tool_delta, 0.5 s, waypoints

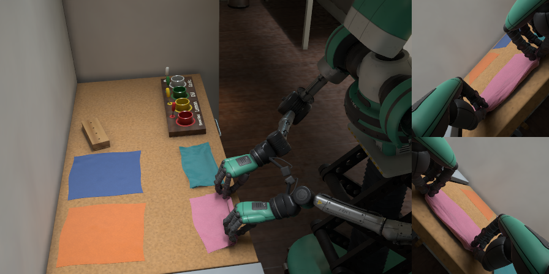R 43 940 1087, -42 91 -6, -83 -41 -37, 0, tips 15 35 123, 25 47 125, 4 53 125, -13 47 121, -27 49 109. L 66 940 922, -42 91 -7, 91 41 -11, 0, tips 14 -42 123, 23 -52 126, 4 -57 124, -12 -49 122, -28 -61 109. Base. Camera 1763, -1 56 83, 100 1 0

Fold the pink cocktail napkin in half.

R499501498500500500525t501490501i497520501m500515500r499520501l499520500 L499499497500500500525t501517502i499484500m500488502r500482500l500490500 B500500500
